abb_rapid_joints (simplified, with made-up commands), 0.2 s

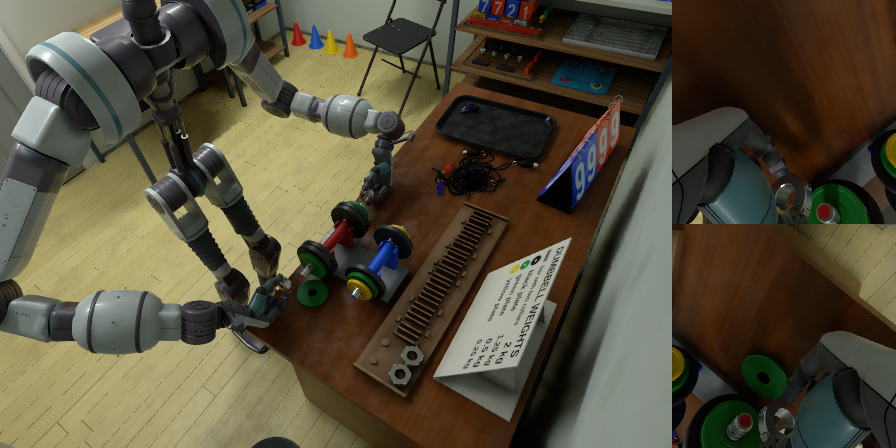R joints 11 61 -37 114 99 -42 94, 423 -149 88, 1 100 -1, 18 -1 -98, 25, tips 25 27 153, 25 89 155, 9 56 79. L joints -3 29 12 102 85 -90 81, 435 282 75, -1 -100 0, -17 1 98, 27, tips 27 -24 153, 28 -86 155, 9 -56 79. Torso joints 551. Base. Camera 990 -549 1090, -42 50 -75, 82 56 -9
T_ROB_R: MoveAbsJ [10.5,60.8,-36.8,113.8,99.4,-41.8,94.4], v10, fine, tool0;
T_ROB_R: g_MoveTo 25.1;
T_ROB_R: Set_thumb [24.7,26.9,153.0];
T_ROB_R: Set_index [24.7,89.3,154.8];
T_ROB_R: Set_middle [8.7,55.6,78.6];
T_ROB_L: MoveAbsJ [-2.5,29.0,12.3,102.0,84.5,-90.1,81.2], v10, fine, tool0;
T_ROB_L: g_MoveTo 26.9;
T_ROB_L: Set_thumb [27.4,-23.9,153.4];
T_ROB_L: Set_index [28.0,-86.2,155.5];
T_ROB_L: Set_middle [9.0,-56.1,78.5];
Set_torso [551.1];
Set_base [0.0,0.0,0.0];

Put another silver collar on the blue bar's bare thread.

T_ROB_R: MoveAbsJ [12.2,60.2,-36.9,113.2,99.2,-42.9,95.3], v40, fine, tool0;
T_ROB_R: g_MoveTo 10.2;
T_ROB_R: Set_thumb [28.7,65.6,140.1];
T_ROB_R: Set_index [29.0,51.3,141.4];
T_ROB_R: Set_middle [8.7,55.6,78.5];
T_ROB_L: MoveAbsJ [-1.0,29.2,11.7,101.6,84.5,-90.3,82.1], v30, fine, tool0;
T_ROB_L: g_MoveTo 11.7;
T_ROB_L: Set_thumb [31.6,-64.7,140.4];
T_ROB_L: Set_index [29.3,-46.3,139.7];
T_ROB_L: Set_middle [9.0,-55.7,78.9];
